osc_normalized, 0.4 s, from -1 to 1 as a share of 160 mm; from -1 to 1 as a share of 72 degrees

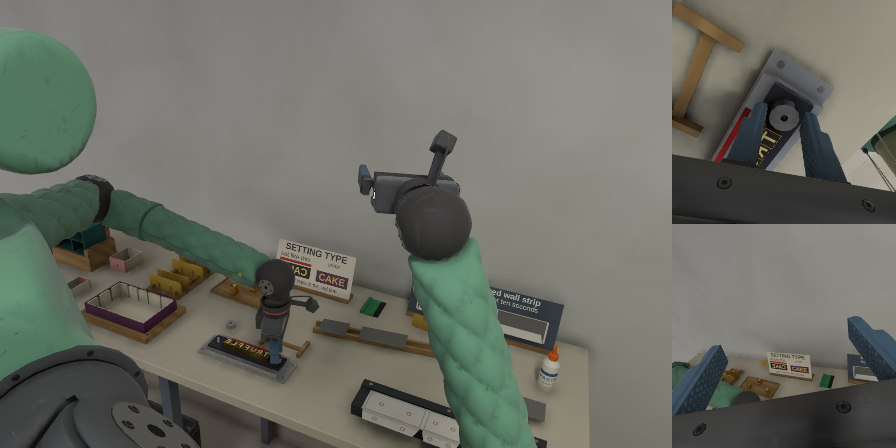R 618 -66 592, 64 77 -7, 76 -64 -5, 110. L 604 243 52, 0 -1 -100, -75 -67 0, 32. Camera 24 -533 859, 63 65 -43, 73 -68 4

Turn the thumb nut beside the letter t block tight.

[0.000, 0.000, 0.000, 0.000, 0.000, 0.000, -1.00, -0.001, 0.003, 0.006, -0.001, 0.001, 0.564, 0.42]
